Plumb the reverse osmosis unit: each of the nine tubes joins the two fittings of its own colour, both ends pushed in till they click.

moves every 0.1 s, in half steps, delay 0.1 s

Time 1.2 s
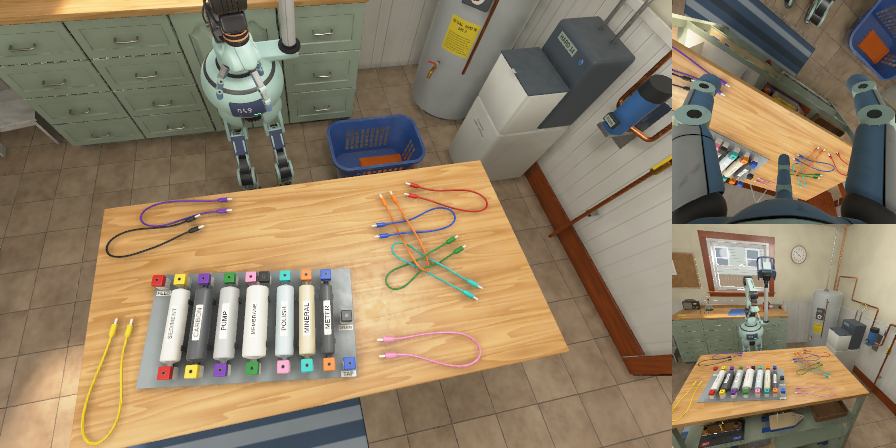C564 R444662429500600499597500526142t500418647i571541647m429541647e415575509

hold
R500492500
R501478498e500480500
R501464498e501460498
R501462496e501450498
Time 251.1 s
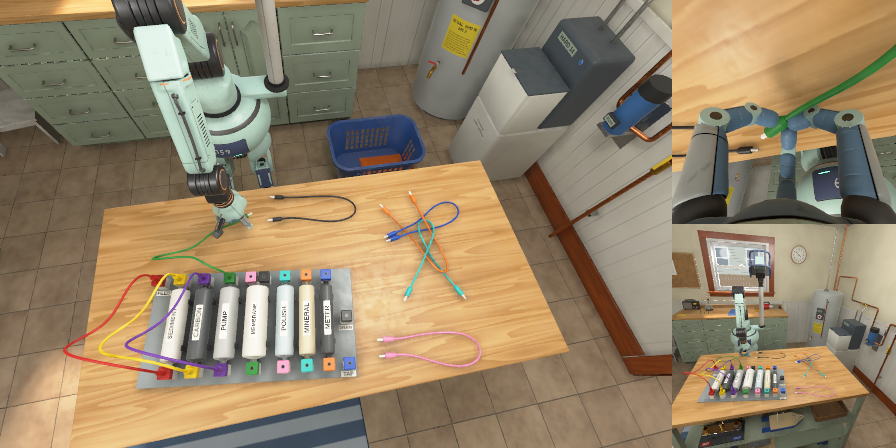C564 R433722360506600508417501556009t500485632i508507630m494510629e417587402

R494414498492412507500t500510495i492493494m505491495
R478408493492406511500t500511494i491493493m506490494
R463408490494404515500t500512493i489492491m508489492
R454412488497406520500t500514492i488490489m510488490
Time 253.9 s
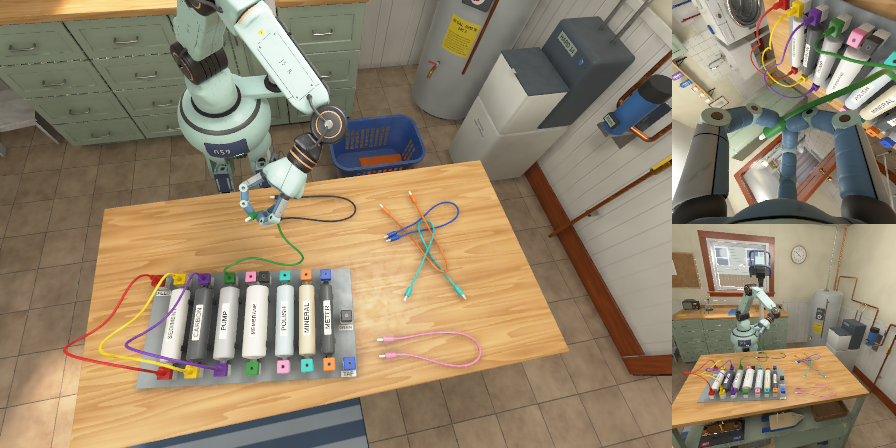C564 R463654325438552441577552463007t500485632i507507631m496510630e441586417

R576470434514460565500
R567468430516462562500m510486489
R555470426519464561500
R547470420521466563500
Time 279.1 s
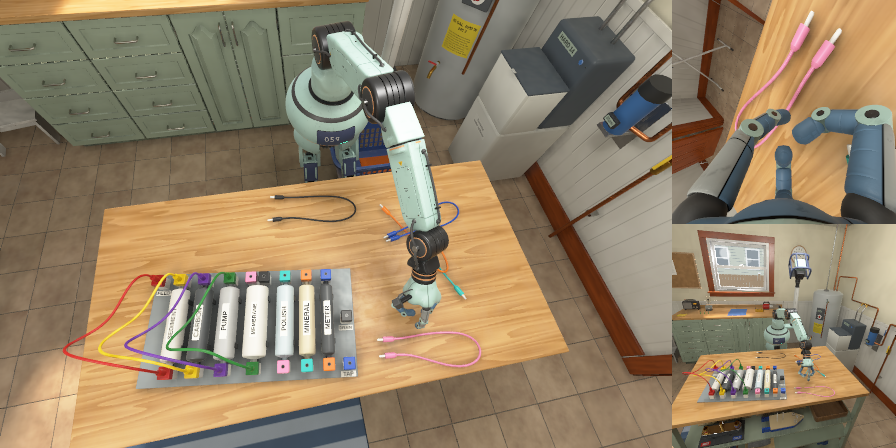C564 R564721280507578438491562578009t500500647i516509608m483509608e532635393

R503508475
hold
R501502496
hold
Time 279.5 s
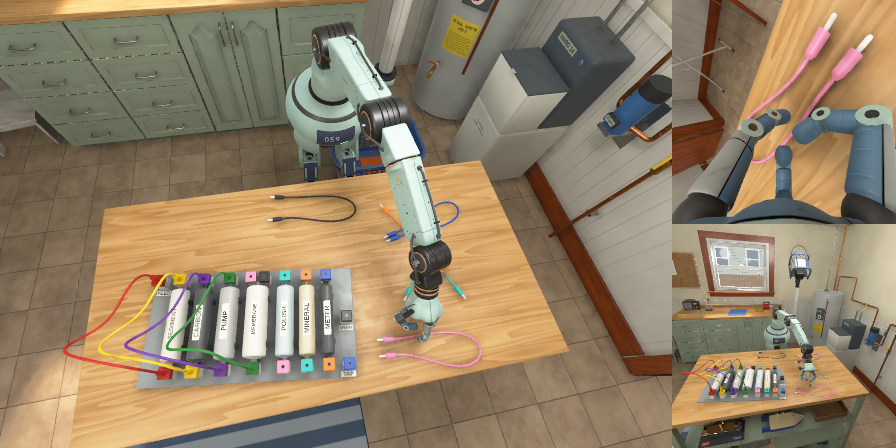C564 R565724274507578438491563577009t500500647i516509608m483509608e532647391

hold
hold
hold
R498504499
R497510498
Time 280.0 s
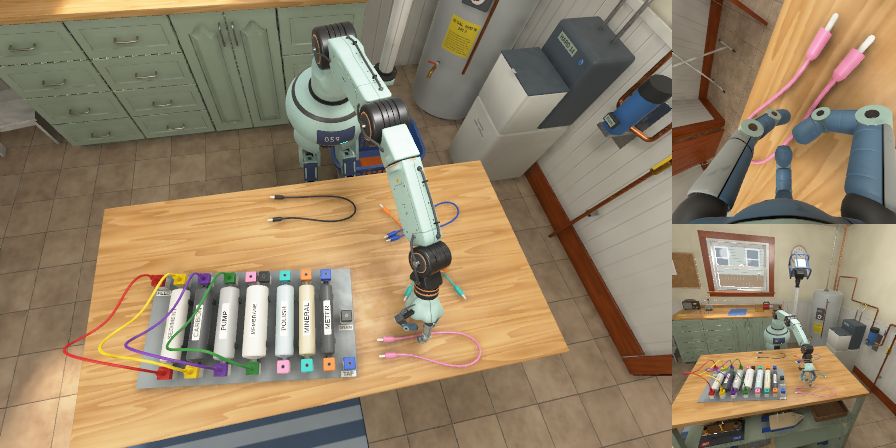C564 R565724274507577437491563577009t500500647i516509608m483509608e532648391

R495512496497500500500
R496510495
R498510496496502499500
R498512496
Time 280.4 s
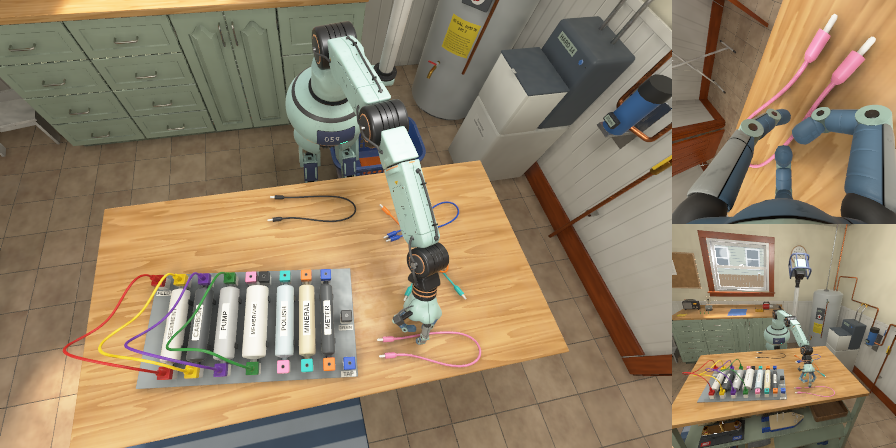C564 R564726273507577436491564576009t500500647i516509608m483509608e532649391

R498510499
R498510499
R498512499
R500512500
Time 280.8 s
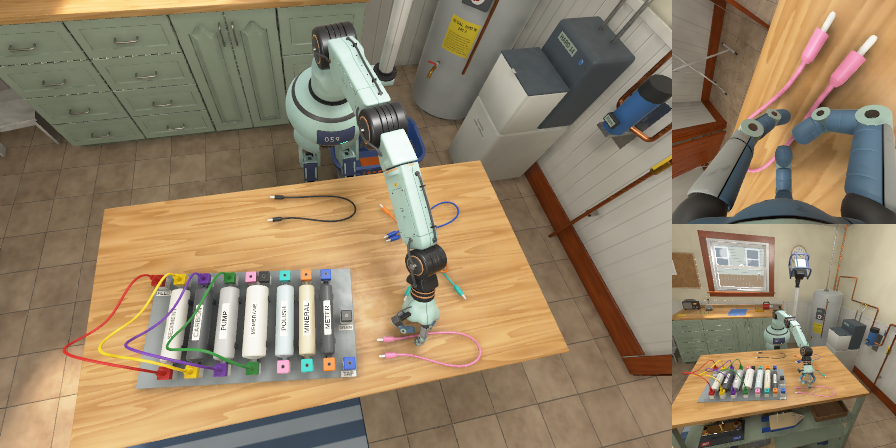C564 R564728273507576435492565575009t500500647i516509608m483509608e532651391

R500512500
R500510500
R500510500
R500508500
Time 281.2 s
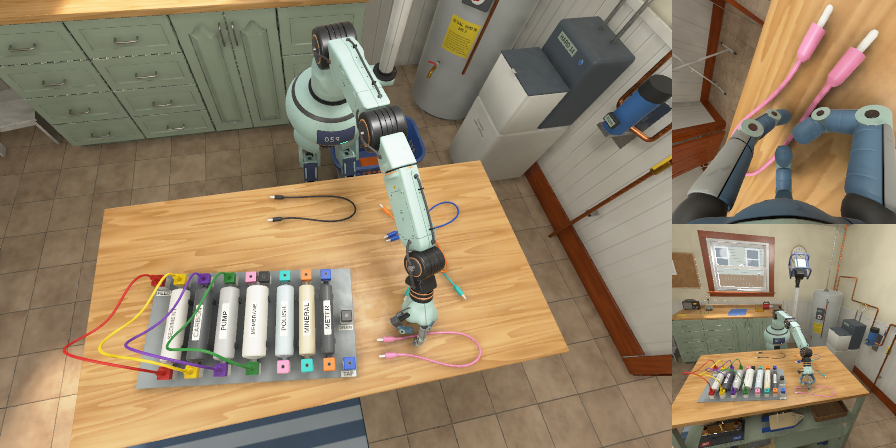C564 R564731273507576435492565575009t500500647i516509608m483509608e532653390

R500508500
R500508500
R500508500
R500508500
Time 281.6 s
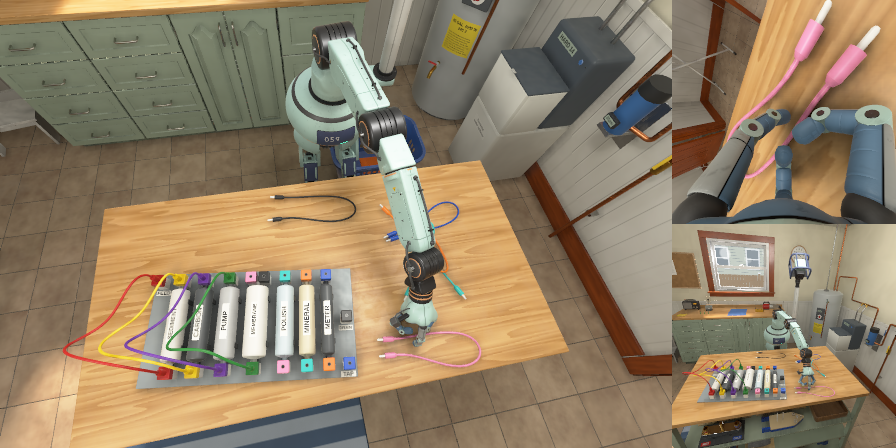C564 R564732273507576435492565575009t500500647i516509608m483509608e532654390

R500500500
hold
hold
hold
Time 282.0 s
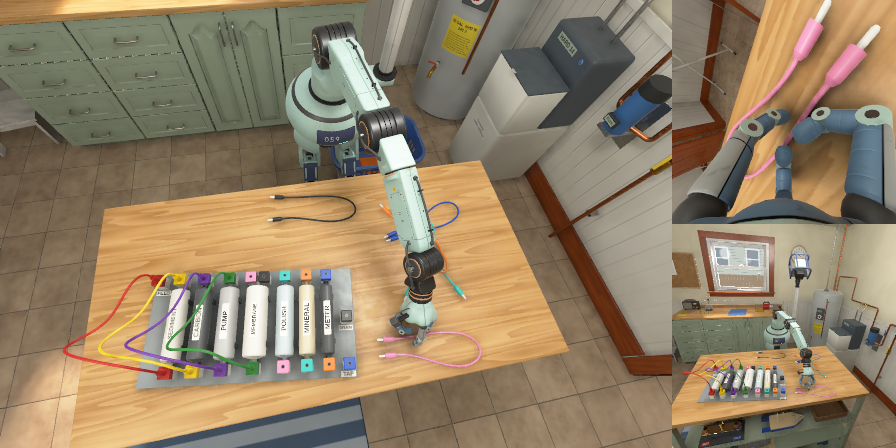C564 R564732273507576435492565575009t500500647i516509608m483509608e532654390

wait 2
R500500503
R500502510497498500500
R499502519
R496502529502500501500
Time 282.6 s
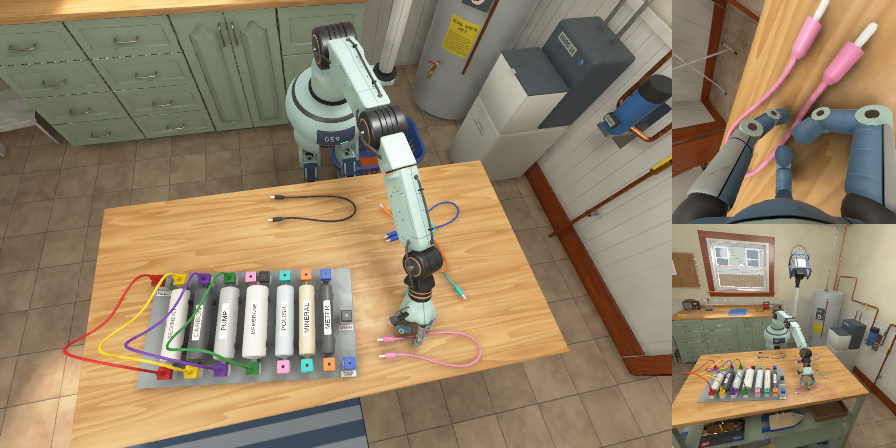C564 R564733275508575434491566574009t500499647i516509608m483509608e532650391

R495502536506500502500
R495502541507500500500
R492502544510500500500
R488502543512500501500t500503498
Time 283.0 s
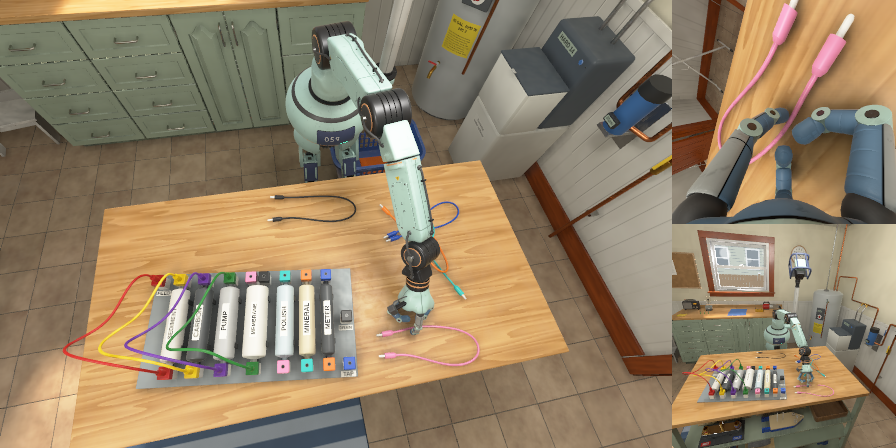C564 R563733282507577437491564577010t500498648i516509608m483509608e532642392

R485502544512500501500t500504498
R481502543512500501500
R479502539509500502500t500505498
R479504535509500502500t500505497
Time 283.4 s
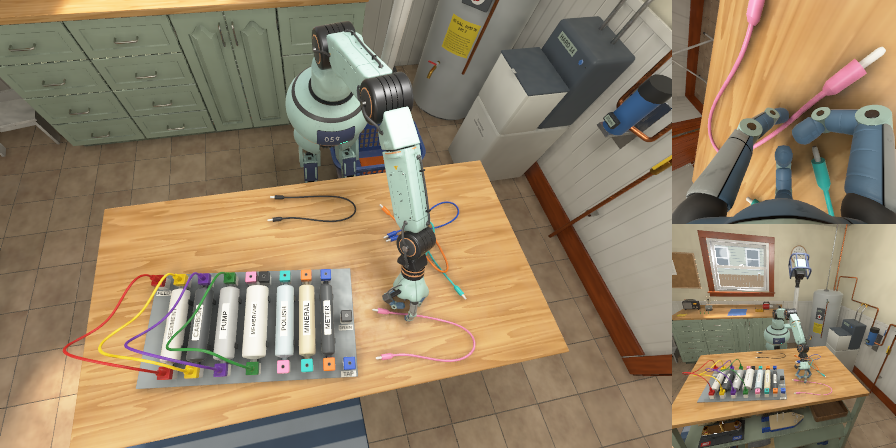C564 R559732291507582443490558581010t500498648i516509608m483509608e531632394

R484504528
R491504516t500505497
hold
hold
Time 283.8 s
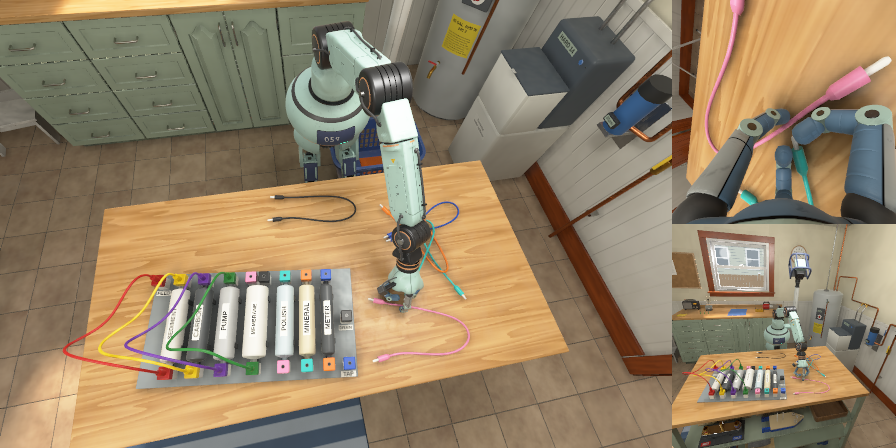C564 R556732296507583445490556583009t500500647i516509608m483509608e529627395

R494504508503502500500
R491504518504502501500
R488504526506502502500t500505498
R486504529506500502500
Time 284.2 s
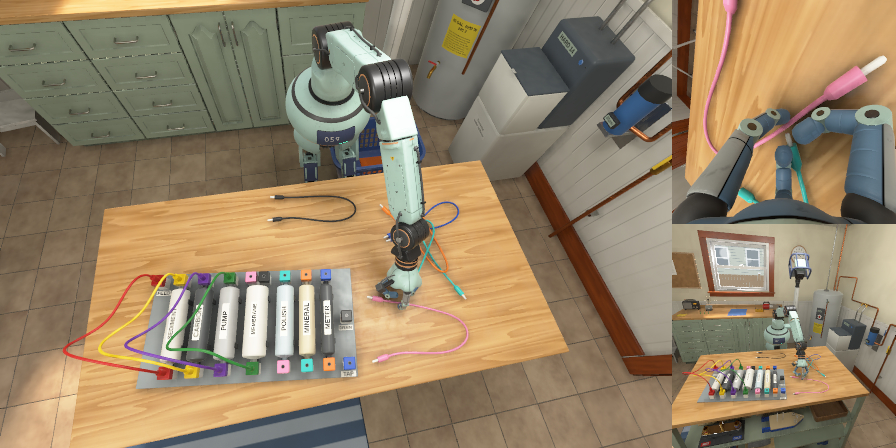C564 R555732299506584447491554584009t500500647i516509608m483509608e529624396

R483504533504500501500
R483504530504500501500
R486504522507500500500
R490504513507500500500
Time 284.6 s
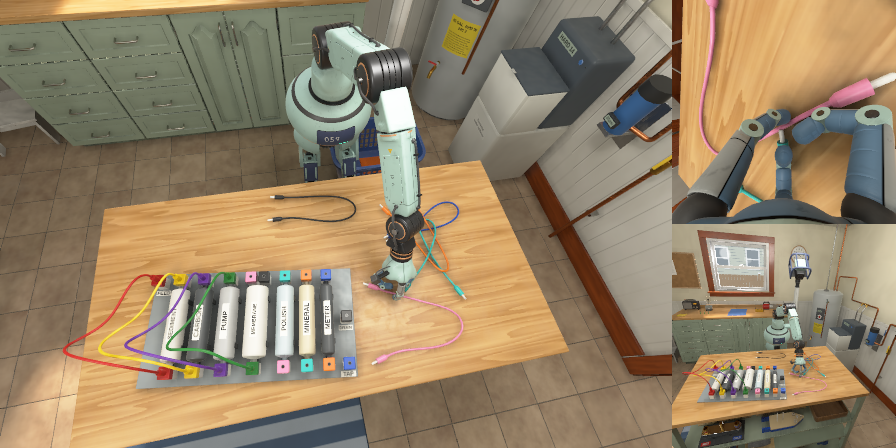C564 R551732305506586449491551586010t500501647i516509608m483509608e527620398

R496500502
R500494493t500503498
R501476486504500501500
R499458484509500502500t500498501
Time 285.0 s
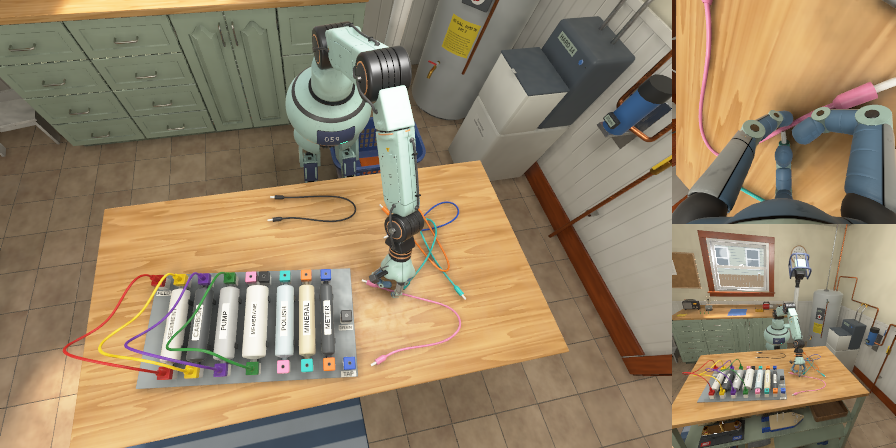C564 R551731305505587451490549587011t500504645i516509608m483509608e527620398

R497440488513500502500t500496502
R493430492516500502500
R492436497517500500500
R494450501514500501500
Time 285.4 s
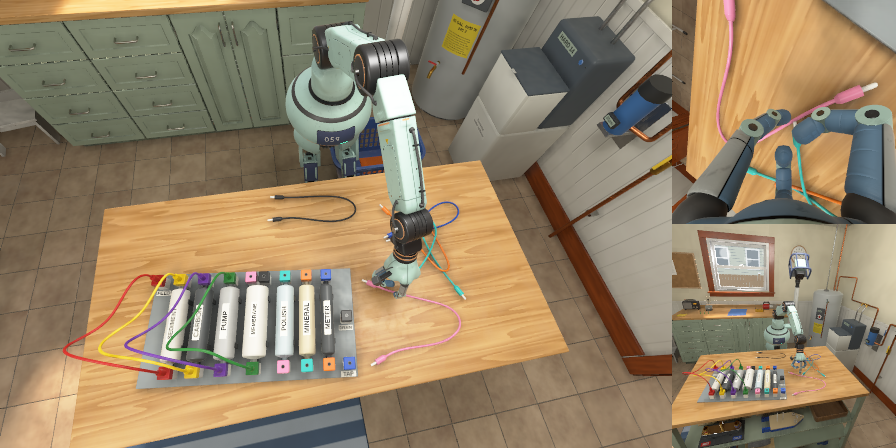C564 R550718303504592460490540591009t500500646i516509608m483509608e526616399

R498472503
R499492502503500500500
R500500500
hold
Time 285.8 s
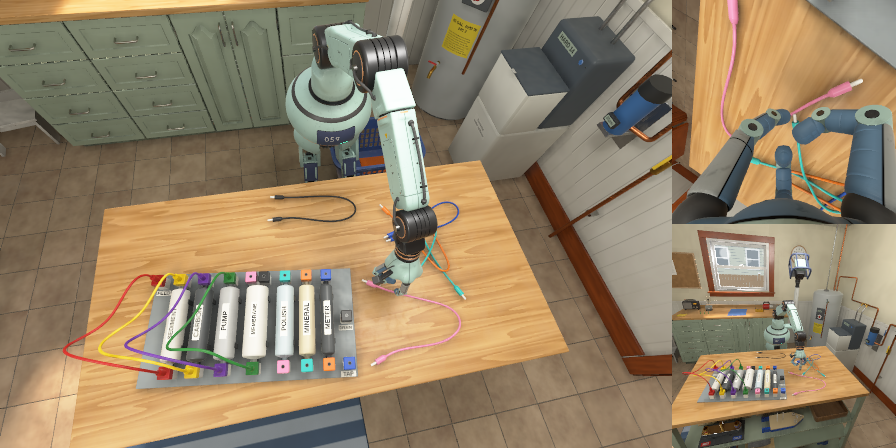C564 R549713303504594465490535593009t500500647i516509608m483509608e525615400

Rt500499500i501500501
Rt500488504i503502511m497502511
Rt500461509i518510531m483510531
Rt500438505i540523537m460523537
Rt500436496i548528525m452528525
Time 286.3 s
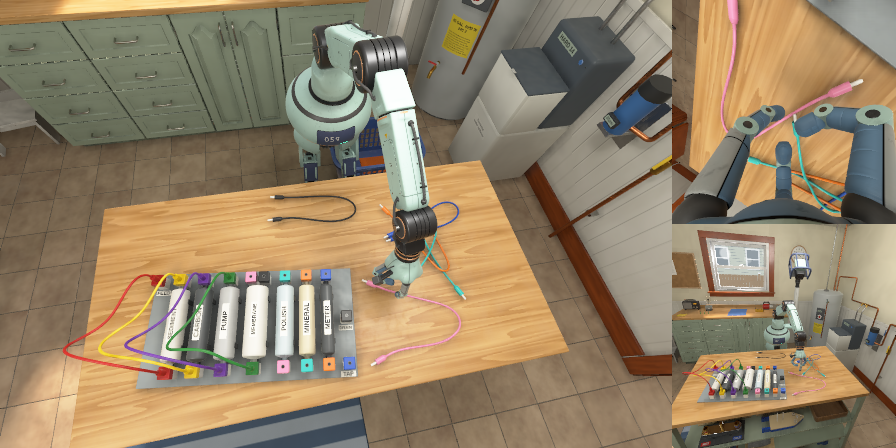C564 R549713303504594465490535593026t500485652i521512622m479512622e525615400

Rt500456491i534520508m466520508
Rt500478493i519511499m481511499
hold
hold
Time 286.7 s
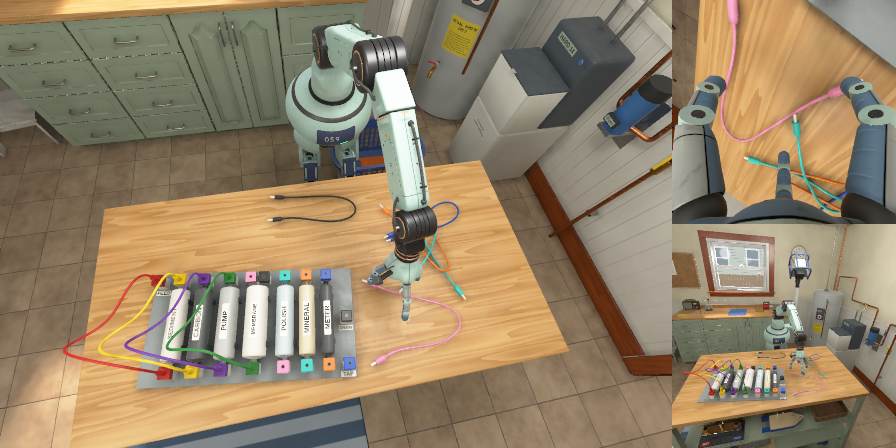C564 R549713303504594465490535593141t500420648i567539647m432539647e525615400

R499502502502512497500t500505500i495497500m505497500
R496502505504526491500t500513500i490494500m511494500
R493504510505540486500i490494500
R492504511505548486500t500509499i491495499m509495499
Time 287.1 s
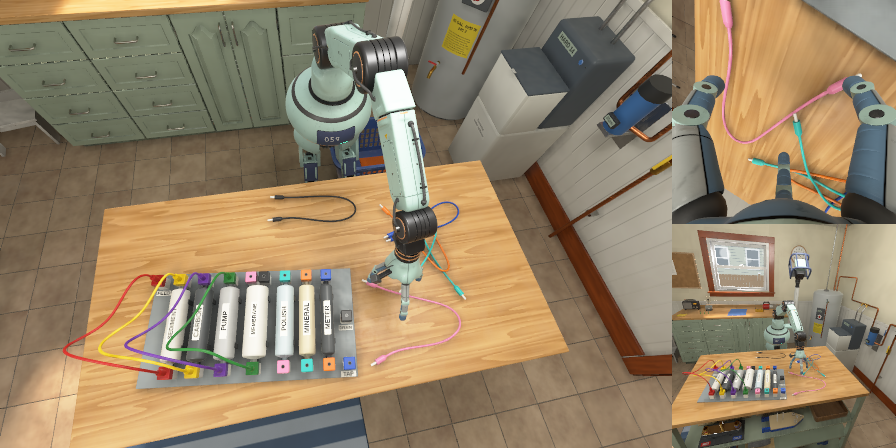C564 R549714304504594466500534594134t500425647i565538647m435537647e524615400

R492504511507550488500t500506500i491495500m509495500
R492504511508550486500t500505500i490494500m510494500
R492504511506552485500t500505500i490494500m510494500
R492502511505552486500t500506500i490494500m510495500
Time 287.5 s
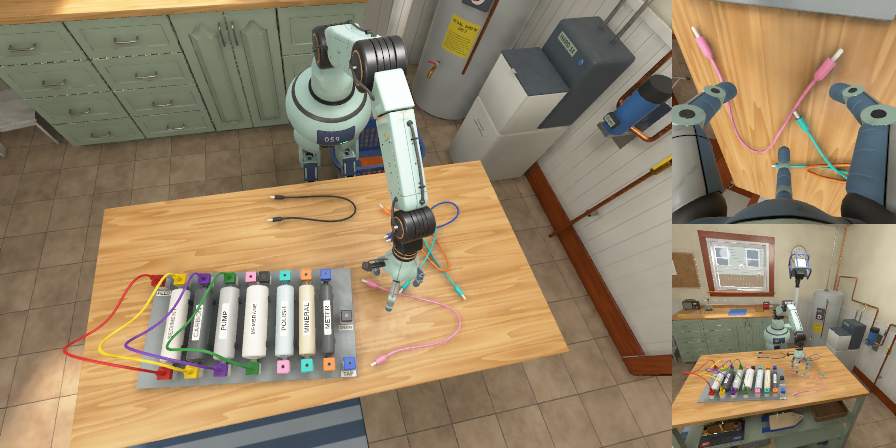C564 R547714306502595470537527589109t500435647i553531647m447531647e524615400

R492504511507552488500t500507500i490494500m510494500
R492504511507552488500t500508500i490494498m510494499
R492504511506552489500t500509500i490494494m510494495
R492504511506552489500t500509500i490494490m510494490
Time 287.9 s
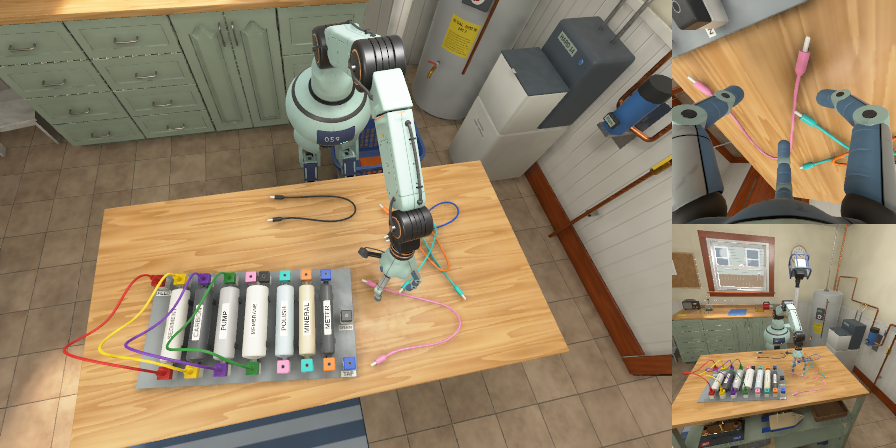C564 R545715309501597474574517565081t500445647i539522646m460523646e523614400

R492504511506552489500t500509499i489494488m511494487
R492504511506552489500t500511495i490494492m510494491
R492504511504554491500t500512491i490495496m510495496
R492504511506552492500t500512489i491495499m509495499
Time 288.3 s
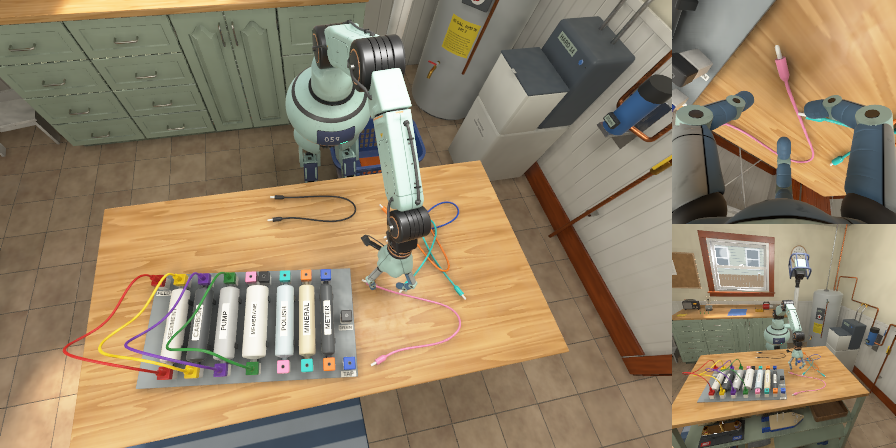C564 R543716311499597478593509536055t500456645i527515634m473516634e523614400

R492504511506552492500t500512490i495497499m505497499
R492504511504552491500t500509494i497498499m503498499
R492504511503552492500t500507498
R492504511505554494500t500505500m501499500
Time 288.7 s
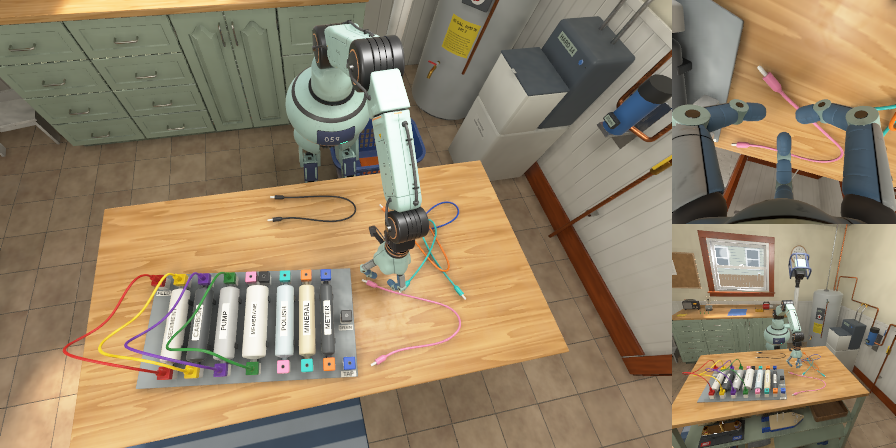C564 R541717314498598482600502498033t500471633i520511633m480511633e522614400

R493504512505554494500t500505500i499500500
R493504510504554495500
R492504511504552495500t500504498i497498498m503498498
R492504511504552495500t500499500i500499500m501500500
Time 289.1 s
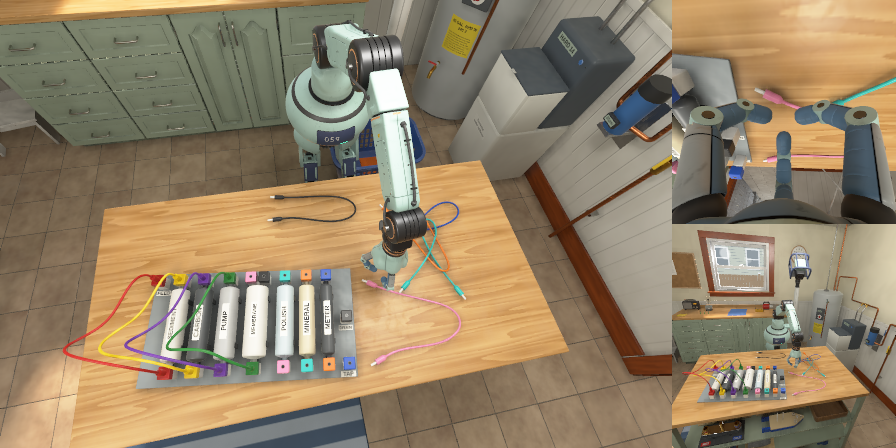C564 R539718316496599486591498458028t500478633i519511632m481511633e522614399

R492504511504554495500t500502499i497498498m504498498
R492504511504554495500t500500501i501501501m499501501
R492504511504554498500
R492504511504554498500
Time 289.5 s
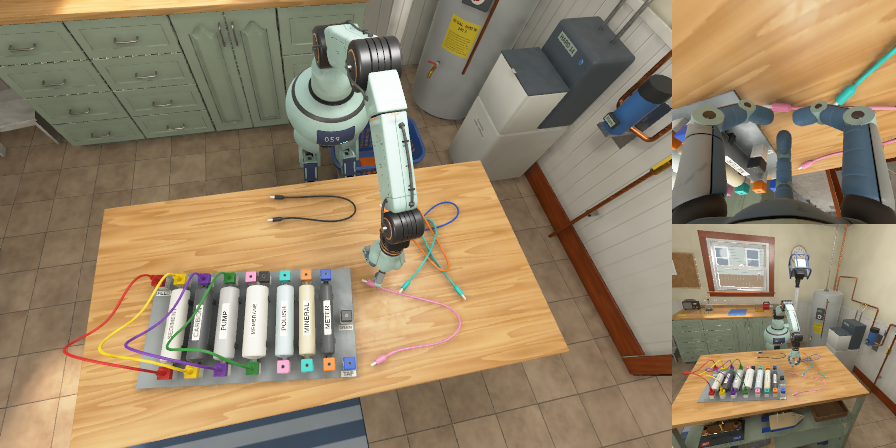C564 R538719319496599490567496426023t500479632i517509631m484509631e521615399

R492504511503554500500
R493504510503550500500
R495502506501532498500
hold
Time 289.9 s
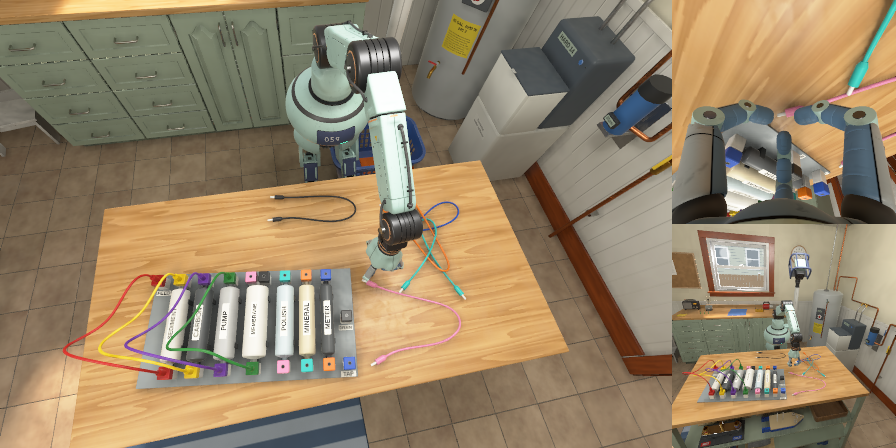C564 R536720322494600495533497406026t500479633i518511632m482511632e521615399

hold
hold
R496502505502522501500
R493504510502544501500
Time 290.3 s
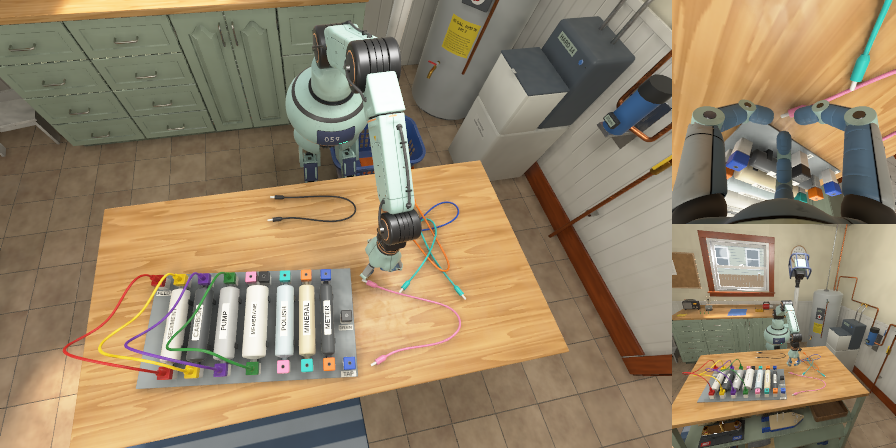C564 R535720322494600495529497404026t500479633i518511632m482511633e521615399

R492504511502554501500
R493504510503554500500
R493504510502554501500
R492504511503550502500
